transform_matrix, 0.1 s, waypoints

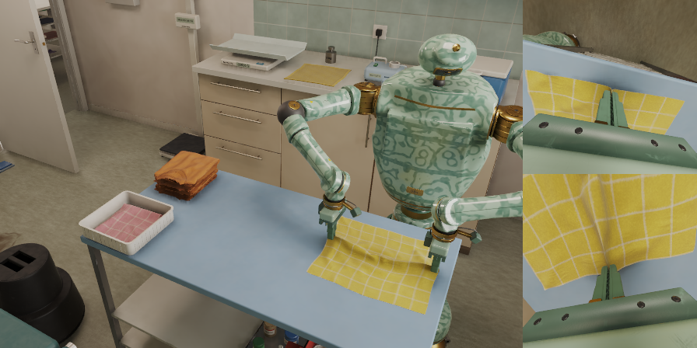R 479 -188 39, 0 1 -100, 100 -3 0, 2. L 477 141 38, 0 -1 -100, 100 1 0, 2. Base. Camera 1611 196 1001, -74 -42 -52, -49 87 -2
right matrix: 0.034 0.999 0.002 0.479 0.999 -0.034 0.009 -0.188 0.009 0.001 -1.000 0.039; gripper: 0.002
left matrix: -0.009 1.000 -0.002 0.477 1.000 0.009 -0.007 0.141 -0.007 -0.002 -1.000 0.038; gripper: 0.002
base: 0.000 0.000 0.000

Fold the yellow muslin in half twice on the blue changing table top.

right matrix: 0.051 0.999 -0.001 0.487 0.999 -0.051 0.005 -0.188 0.005 -0.001 -1.000 0.086; gripper: 0.001
left matrix: -0.012 1.000 -0.002 0.484 1.000 0.012 -0.005 0.142 -0.005 -0.002 -1.000 0.086
